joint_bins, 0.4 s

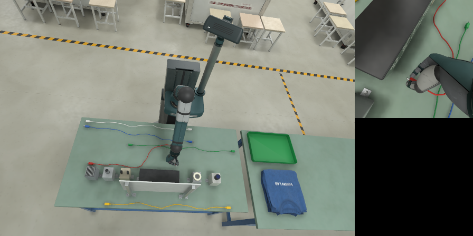R joints 3 33 122 21 99, 502 8 872, 19 58 -79, -12 -78 -61, 3, tips 16 34 124, 17 58 124, 7 45 62. Torso joints 660. Base. Camera 927 -166 2248, -51 11 -85, -2 99 14

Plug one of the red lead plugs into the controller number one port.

128 135 112 139 130 0 128 128 128 128 128 128 128 128 128 128 128 128 128
